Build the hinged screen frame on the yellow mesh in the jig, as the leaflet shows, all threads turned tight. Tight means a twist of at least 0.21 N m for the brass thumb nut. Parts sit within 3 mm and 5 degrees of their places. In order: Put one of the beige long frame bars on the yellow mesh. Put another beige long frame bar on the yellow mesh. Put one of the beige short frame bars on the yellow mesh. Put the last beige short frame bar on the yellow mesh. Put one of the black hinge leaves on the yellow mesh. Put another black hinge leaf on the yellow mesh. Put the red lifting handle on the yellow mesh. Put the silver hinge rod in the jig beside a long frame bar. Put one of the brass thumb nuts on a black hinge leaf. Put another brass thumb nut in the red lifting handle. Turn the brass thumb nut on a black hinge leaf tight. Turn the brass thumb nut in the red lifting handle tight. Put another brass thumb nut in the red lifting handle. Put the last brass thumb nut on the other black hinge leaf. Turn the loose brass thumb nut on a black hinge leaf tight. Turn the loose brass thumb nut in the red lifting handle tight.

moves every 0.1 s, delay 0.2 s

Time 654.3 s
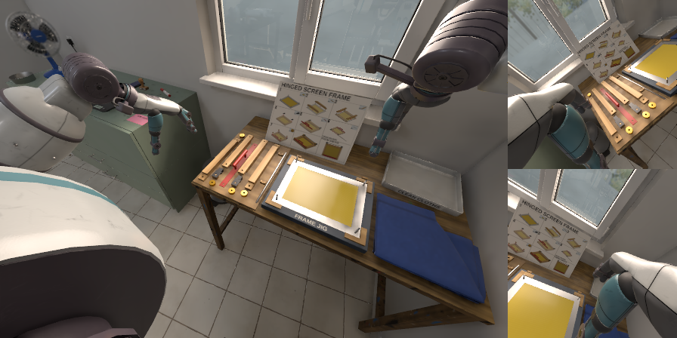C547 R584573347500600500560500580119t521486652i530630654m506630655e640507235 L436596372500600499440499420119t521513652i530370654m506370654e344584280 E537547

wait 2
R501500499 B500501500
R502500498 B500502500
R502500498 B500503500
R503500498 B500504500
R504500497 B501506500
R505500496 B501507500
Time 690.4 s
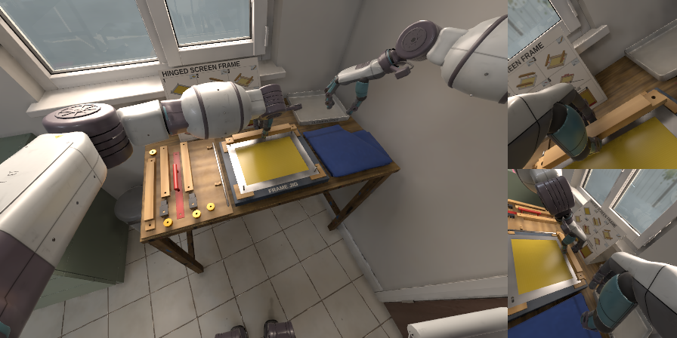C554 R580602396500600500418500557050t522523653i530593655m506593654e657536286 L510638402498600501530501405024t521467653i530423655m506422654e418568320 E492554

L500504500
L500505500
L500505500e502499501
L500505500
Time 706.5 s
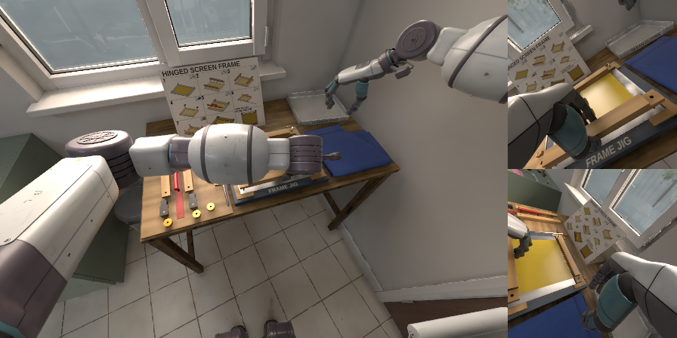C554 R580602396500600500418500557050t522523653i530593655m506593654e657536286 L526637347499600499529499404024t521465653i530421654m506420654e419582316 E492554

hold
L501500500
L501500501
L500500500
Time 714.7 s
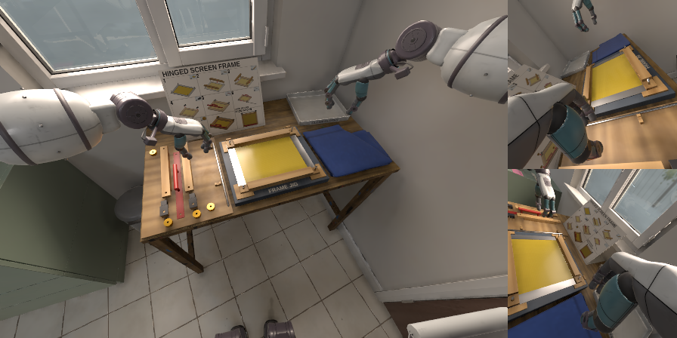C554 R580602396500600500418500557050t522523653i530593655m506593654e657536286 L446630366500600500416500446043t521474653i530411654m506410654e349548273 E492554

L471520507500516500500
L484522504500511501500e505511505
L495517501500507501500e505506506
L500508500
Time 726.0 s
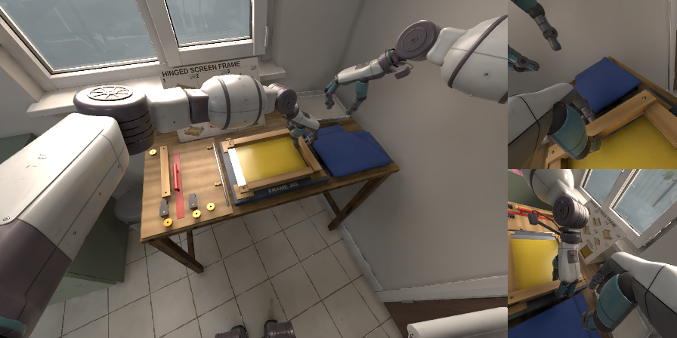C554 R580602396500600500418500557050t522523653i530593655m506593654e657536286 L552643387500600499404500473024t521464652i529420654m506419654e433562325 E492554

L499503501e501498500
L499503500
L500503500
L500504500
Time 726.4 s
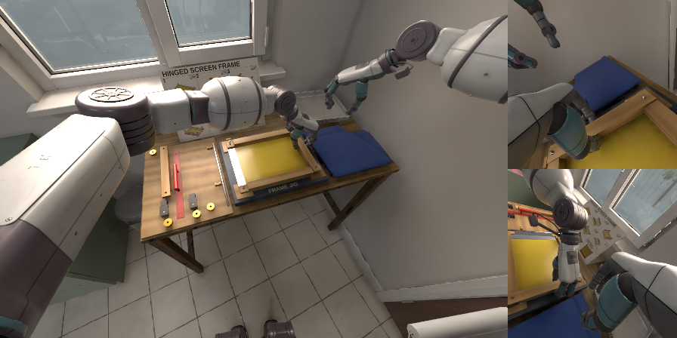C554 R580602396500600500418500557050t522523653i530593655m506593654e657536286 L552645387500600499404499473024t521464652i530420654m506420654e433562325 E492554

hold
L500501500
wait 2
Lt500486496i500510497m500506498
Lt501500500i500501500m500501500
Lt500501500i500499500m500499500
hold
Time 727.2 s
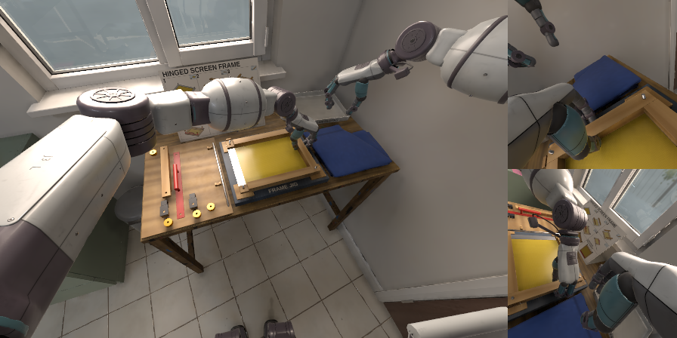C554 R580602396500600500418500557050t522523653i530593655m506593654e657536286 L552646387500600499404500472025t521465653i530420654m506420654e433562325 E492554

Lt500500499i500499500m500499500
Li500499500m500499500
Lt500505500i500495500m500495500
Lt500508501i500492500m500492500
Lt500506501i500494500m500494500
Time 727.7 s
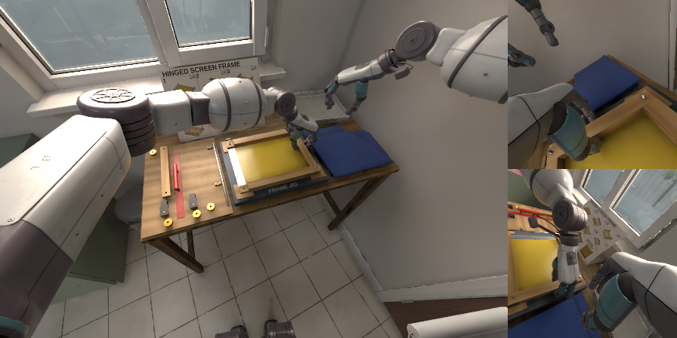C554 R580602396500600500418500557050t522523653i530593655m506593654e657536286 L552646387500600499404500473029t521467652i530417654m506417654e434563325 E492554

hold
hold
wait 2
L500499500
L500492500
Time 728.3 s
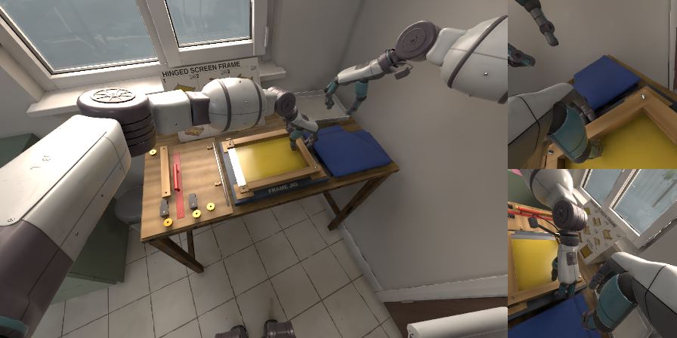C554 R580602396500600500418500557050t522523653i530593655m506593654e657536286 L552646387500600499404500473043t521474653i530411654m506411654e434563325 E492554

L500481500
L494471499
L483468497e478478501
L469473495e466479497
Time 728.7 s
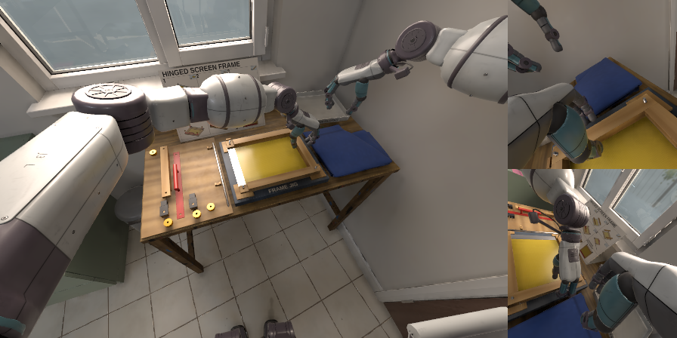C554 R580602396500600500418500557050t522523653i530593655m506593654e657536286 L551639387500600499404500472043t521474653i530411654m506410654e431559326 E492554

L455482493e456486492
L447491492e451493487
L445498491e450497484
L445500491500499500500e452498482
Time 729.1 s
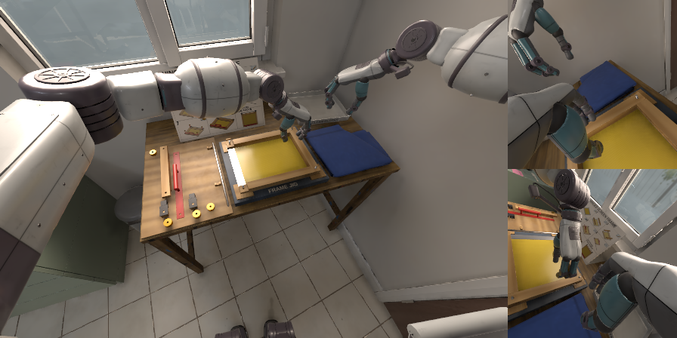C554 R580602396500600500418500557050t522523653i530593655m506593654e657536286 L535630385500600499404500472043t521474653i530411654m506410654e414552323 E492554

L445500491e453499480
L445499492e455499478
L445501491e458500477
L445501491e459500475
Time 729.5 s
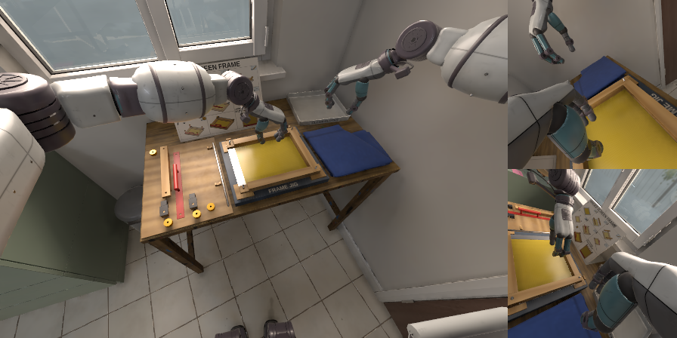C554 R580602396500600500418500557050t522523653i530593655m506593654e657536286 L515630381500600500404500471043t521474653i530411654m506410654e399551317 E492554

L445501491e461500474
L445502491e463501473
L445500492e464500472
L445500491e466500471
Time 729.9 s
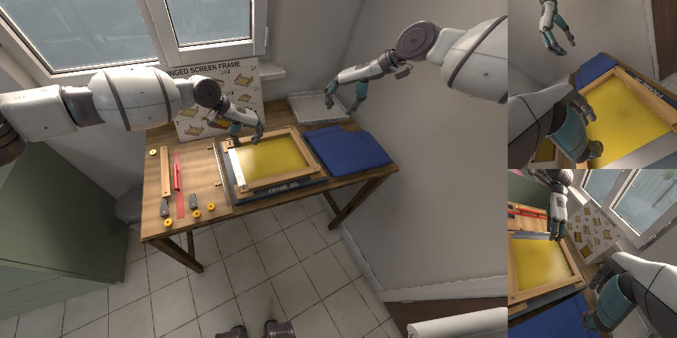C554 R580602396500600500418500557050t522523653i530593655m506593654e657536286 L489630377500600500404500472043t521474653i530411654m506410654e377551303 E492554

L445500492e468500470
L445500492499499501500e470500469
L445501491e472500469
L445501491e474499470
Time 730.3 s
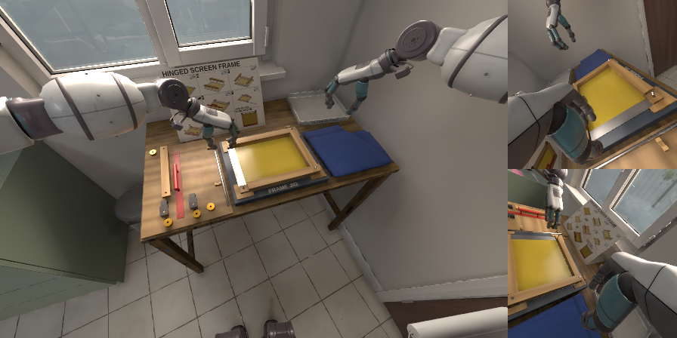C554 R580602396500600500418500557050t522523653i530593655m506593654e657536286 L469630374501600500404500472043t521474653i530411654m506410654e366551294 E492554

L446500491e475498469
L446501491e477499469
L445501492e479499469
L445503492e481499470
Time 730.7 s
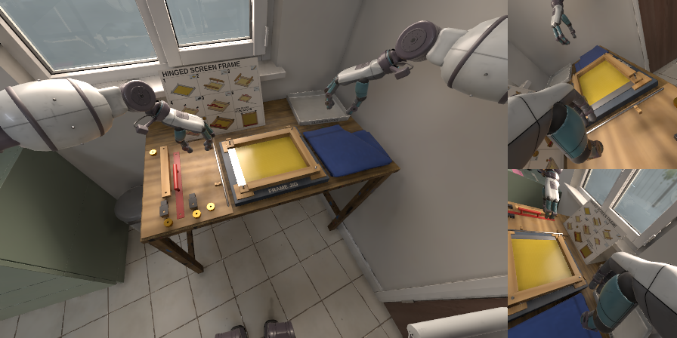C554 R580602396500600500418500557050t522523653i530593655m506593654e657536286 L446630370500600499404500471043t521474653i530411654m506410654e355551281 E492554

L445504491e483500472
L449508491e486501475
L455514493500499501500e490503480
L468519495
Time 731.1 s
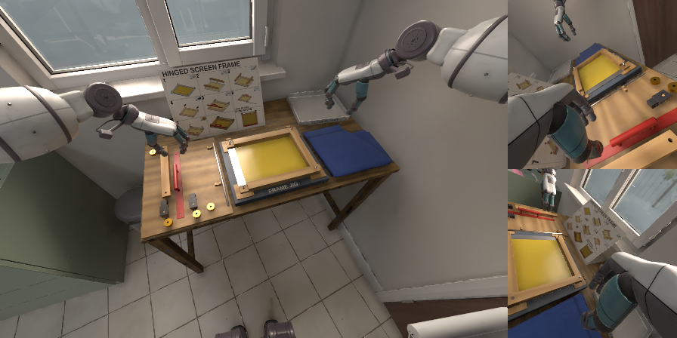C554 R580602396500600500418500557050t522523653i530593655m506593654e657536286 L420632366501600499404500471043t521474653i530411654m506410654e345551265 E492554

L483522497
L495519499
L499509501
hold
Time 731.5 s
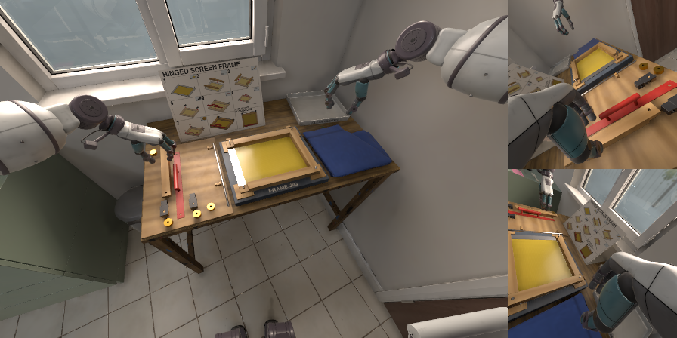C554 R580602396500600500418500557050t522523653i530593655m506593654e657536286 L412640365500600499405500470043t521474653i530411654m506410654e344554262 E492554

hold
hold
L501511501
L501522502
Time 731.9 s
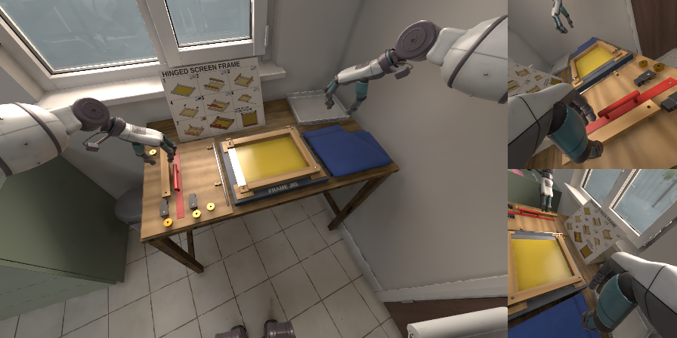C554 R580602396500600500418500557050t522523653i530593655m506593654e657536286 L411641365500600499405500470043t521474653i530411654m506410654e344555262 E492554

L500526502e505509506
L499521501e504506506
L500512500
hold
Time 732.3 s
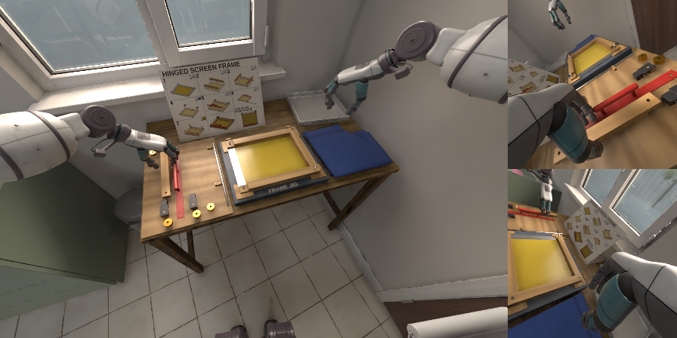C554 R580602396500600500418500557050t522523653i530593655m506593654e657536286 L411650366500600499405500470043t521474653i530411654m506410654e346558264 E492554

hold
Lt500497500i500501500m500501500
Lt500494500i500504500m500504500
hold
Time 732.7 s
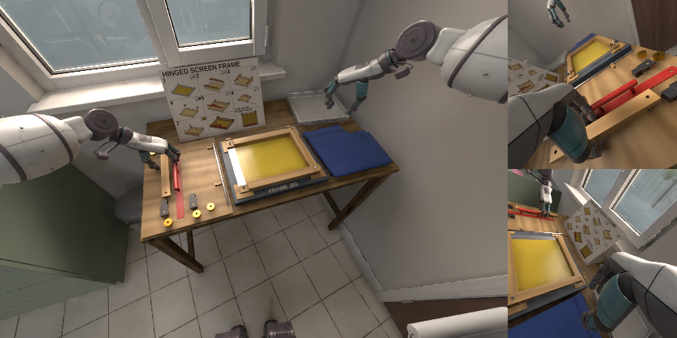C554 R580602396500600500418500557050t522523653i530593655m506593654e657536286 L412651365500600499405500470042t521473653i530411654m506411654e346558264 E492554

Lt500496500i500504500m500504500
Lt500496500i500504500m500504500
Li500504500m500504500
Lt500496500i500504500m500504500
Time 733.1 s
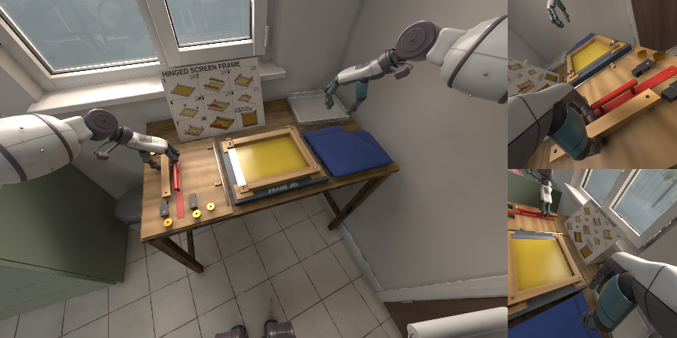C554 R580602396500600500418500557050t522523653i530593655m506593654e657536286 L412651365500600499405500470033t521468653i530415654m506415654e346558264 E492554

Lt500501500i500504500m500501500
Lt500496499i500502500m500501500
Lt501483495i500509497m500504498
Lt503472491i500515495m500508497
Lt503470490i500518494m500510496
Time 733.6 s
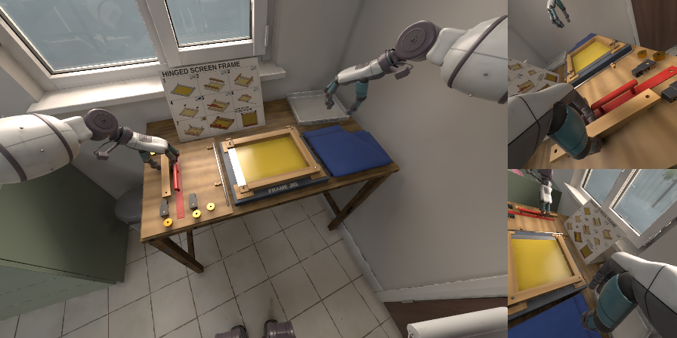C554 R580602396500600500418500557050t522523653i530593655m506593654e657536286 L412651365500600499405500470027t521466653i530419655m506418654e346558264 E492554

Lt503473492i499517495
Lt502480494i499513496m500507497
Lm500507498
hold
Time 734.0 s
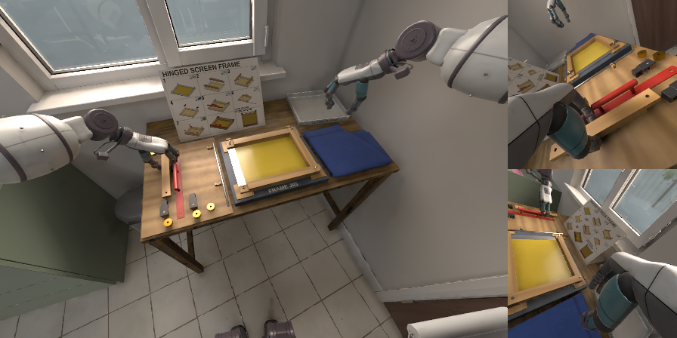C554 R580602396500600500418500557050t522523653i530593655m506593654e657536286 L412651365500600499405500470024t521463653i530419654m506418654e346558264 E492554

hold
L500488500
L501474500
L505461501t502479494i500514496m501508498
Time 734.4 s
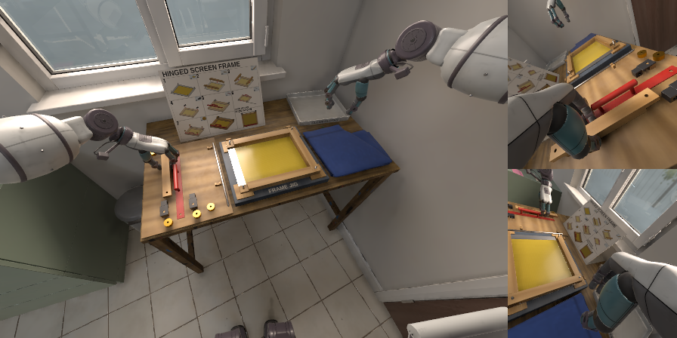C554 R580602396500600500418500557050t522523653i530593655m506593654e657536286 L412651365500600499405500470025t522463653i529419654m505418654e346558264 E492554

L513458501e497483501
L529464502t502476492i500516495m501509497e502485509
L544475503t503473491i500518494m500510496e507490516
L553486504499501500500t503471490i500519494e512495523
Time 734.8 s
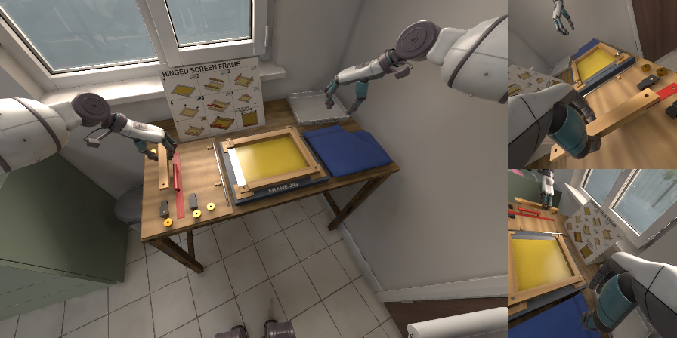C554 R580602396500600500418500557050t522523653i530593655m506593654e657536286 L417633366500600499405500470024t521464653i530419654m506418655e344551264 E492554

L555493504e514498525
L556497503500501499500e516500526
L555497503e518500527
L556499502e520500528
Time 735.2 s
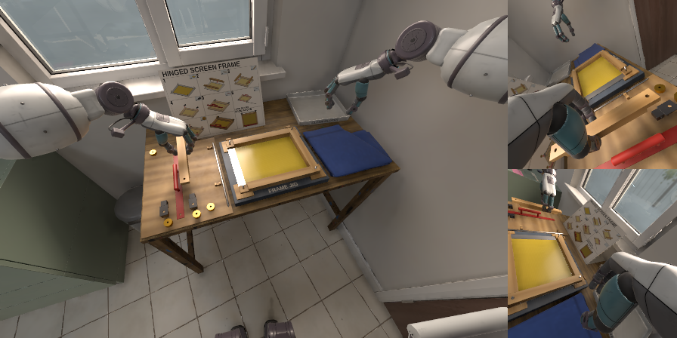C554 R580602396500600500418500557050t522523653i530593655m506593654e657536286 L440630367499600499404499471024t521464653i530420654m506419654e350550274 E492554

L556500502e522500530
L556501503e524501530
L555503503500501500500e526502530
L550505503e526503528
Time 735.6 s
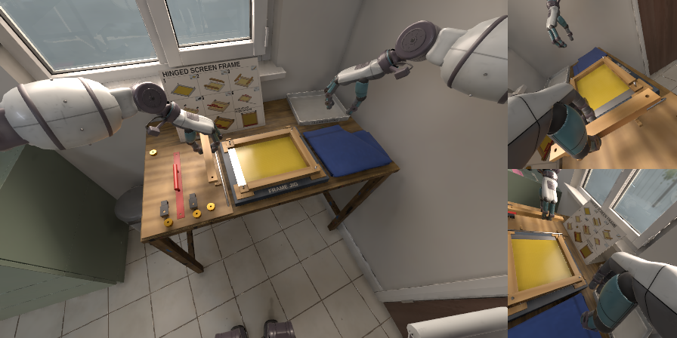C554 R580602396500600500418500557050t522523653i530593655m506593654e657536286 L460630368499600499404499471024t522464653i530420654m506419654e357550284 E492554

L543510502e524505524
L529514501e517507516
L515516501e510508508
L505513500
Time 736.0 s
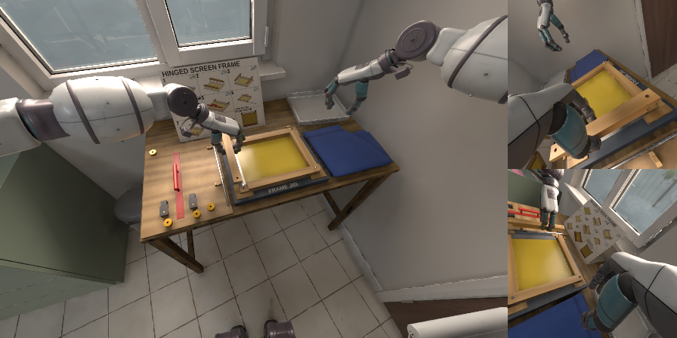C554 R580602396500600500418500557050t522523653i530593655m506593654e657536286 L480633369499600499404498472024t522463653i530420654m506419654e368551295 E492554

hold
hold
hold
L500500498500499499500
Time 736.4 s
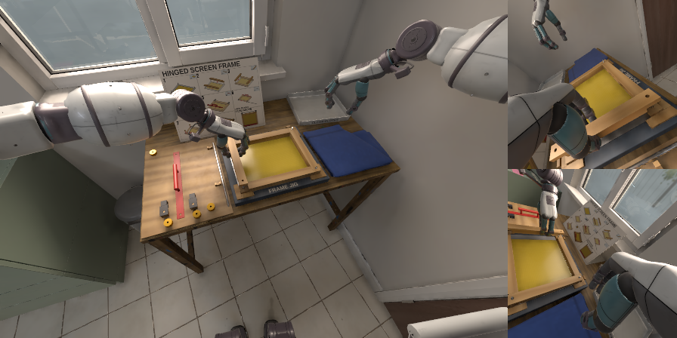C554 R580602396500600500418500557050t522523653i530593655m506593654e657536286 L482637369499600499404499472024t522464653i530420654m506419654e371553298 E492554

L500500497
L499503497501499499500
L499506499
hold
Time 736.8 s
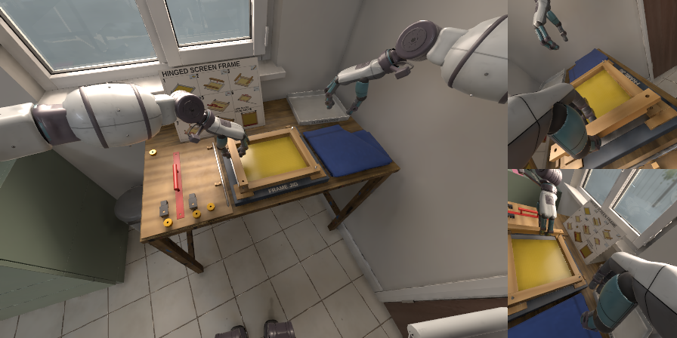C554 R580602396500600500418500557050t522523653i530593655m506593654e657536286 L482637368500600500404500471024t522464653i530420654m506419654e370554297 E492554

hold
hold
hold
hold
L500500500499500500500
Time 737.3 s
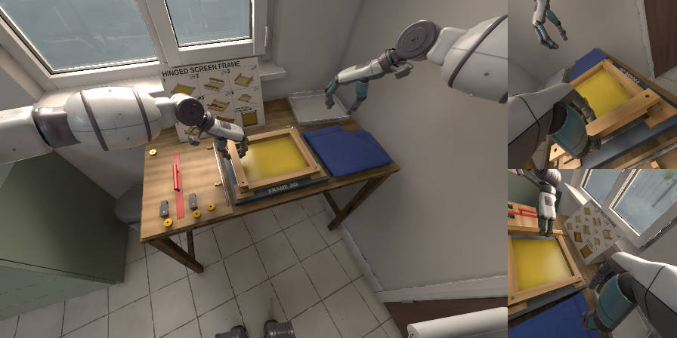C554 R580602396500600500418500557050t522523653i530593655m506593654e657536286 L482638368500600500404500471024t522464653i530420654m506419654e370555296 E492554

L501501500
L501503500
L500504500
hold
L500501501
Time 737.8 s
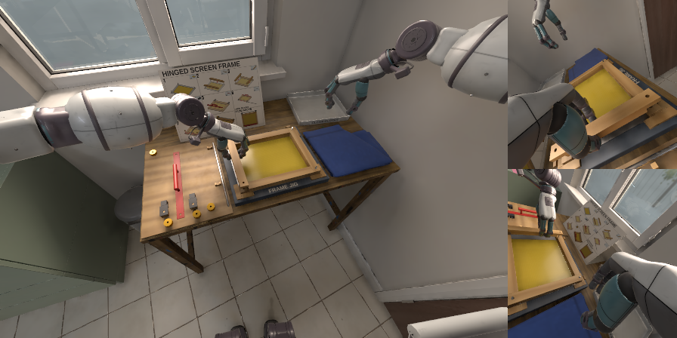C554 R580602396500600500418500557050t522523653i530593655m506593654e657536286 L482639368500600499404500471024t522464653i530420654m506419654e370555297 E492554

hold
L499500500
L499500499
hold
